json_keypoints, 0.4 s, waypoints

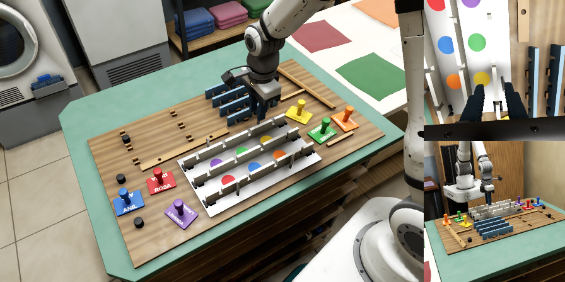R 512 -87 122, 1 0 -100, 98 -21 1, 28. Base. Camera 119 373 719, 51 -39 -77, -65 -76 -5
{"arm": {"points": [510.7, -87.1, 242.0, 487.9, -81.8, 121.9, 535.2, -91.9, 122.2]}, "base": [0.0, 0.0, 0.000]}

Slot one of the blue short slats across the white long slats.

{"arm": {"points": [562.3, -165.6, 233.4, 539.7, -160.6, 113.2, 587.0, -170.9, 113.6]}, "base": [0.1, 0.0, 0.000]}
